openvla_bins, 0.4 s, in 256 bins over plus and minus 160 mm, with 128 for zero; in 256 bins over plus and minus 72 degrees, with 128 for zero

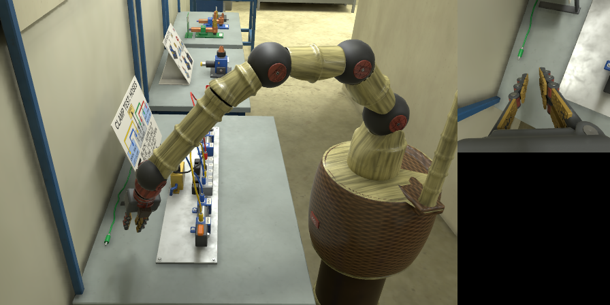R -300 223 1281, -35 59 73, 89 -2 45, 24. Base. Camera 1880, 3 -84 -54

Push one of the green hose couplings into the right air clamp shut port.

75 137 172 101 149 128 47 128 128 128
